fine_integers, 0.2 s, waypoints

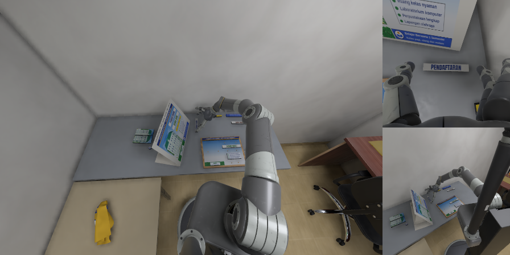R 674 354 64, -17 57 -80, 96 29 0, 151, tips 0 -88 176, 30 124 157, 0 86 178, -30 124 157. Base. Camera 8 181 988, 53 19 -83, 33 -94 0
67386,35386,6405,-15410,-20675,-5080,15083,0,-8831,17584,3034,12414,15710,0,8582,17765,-3034,12447,15696,0,0,0

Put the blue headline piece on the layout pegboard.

67520,35908,6202,-15186,-20637,-5196,15143,0,-8891,17592,3034,12436,15691,0,8585,17760,-3034,12419,15687,7,0,0
